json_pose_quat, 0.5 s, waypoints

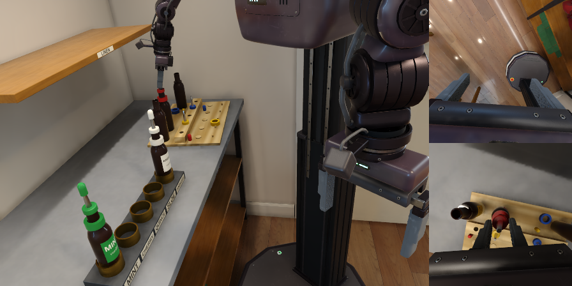R 115 -641 221, 22 -12 -97, -48 -88 0, 30. L 336 365 297, 0 0 -100, 0 -100 0, 110. Base. Camera 678 529 637, -49 -72 -49, -79 61 -11
{"right": {"position": [0.115, -0.641, 0.221], "rotation": [0.033, 0.961, -0.246, 0.124], "gripper": 0.030}, "left": {"position": [0.336, 0.365, 0.297], "rotation": [0.000, -1.000, 0.000, 0.001], "gripper": 0.110}, "base": [0.000, 0.000, 0.000]}

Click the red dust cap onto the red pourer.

{"right": {"position": [0.112, -0.608, 0.275], "rotation": [0.027, 0.956, -0.276, 0.100], "gripper": 0.024}, "left": {"position": [0.335, 0.365, 0.297]}}
